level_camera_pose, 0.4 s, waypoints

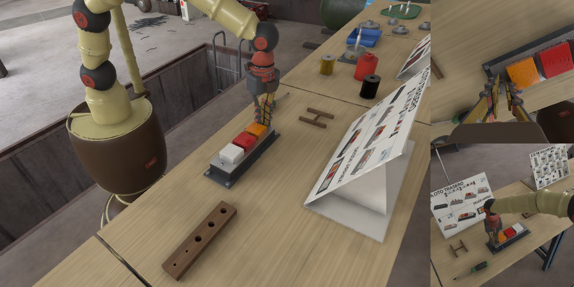R 111 563 764, 1 100 0, -87 1 -49, 12. Base. Camera 628, -5 65 76, 100 8 0
R528641441501600500413501451012 B500500500

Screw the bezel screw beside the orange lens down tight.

R528641441500600500409500459007
